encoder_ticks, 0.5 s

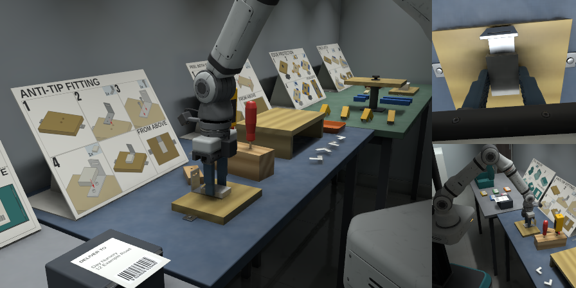R joints -26 45 102 0 33 -10, 547 238 840, 1 0 -100, 60 -80 0, 37. Torso joints 525. Base. Camera -232 525 1179, 90 -33 -28, -35 -94 -1
1750,2556,3214,2045,2419,1930,37,525,0,0,2048

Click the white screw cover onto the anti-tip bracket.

1751,2573,3209,2045,2408,1929,27,525,0,0,2048
